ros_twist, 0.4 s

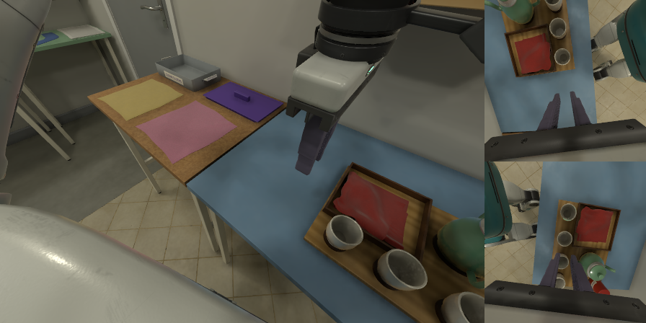R 307 -216 967, 10 -3 -99, 95 -29 10, 26. L 377 15 967, 9 -2 -100, -95 29 -9, 26. Base. Camera 142 32 1186, 62 27 -74, 41 -91 0

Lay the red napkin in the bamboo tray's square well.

finished: true
